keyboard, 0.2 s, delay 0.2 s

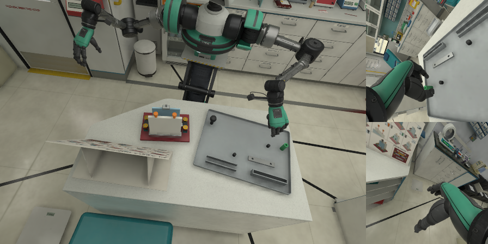R -406 647 794, 0 100 1, -45 1 -89, 96, tips 15 -12 123, 21 106 124, 4 106 125, -13 107 122, -28 104 102. L 482 746 469, 31 95 -1, -1 2 100, 19, tips 15 -23 125, 15 -71 126, 7 -43 74, -10 -41 65, -21 -39 60. Base. Camera 868, 7 83 55, 100 -8 0

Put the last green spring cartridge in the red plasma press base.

L> d35 f14 s12 q2
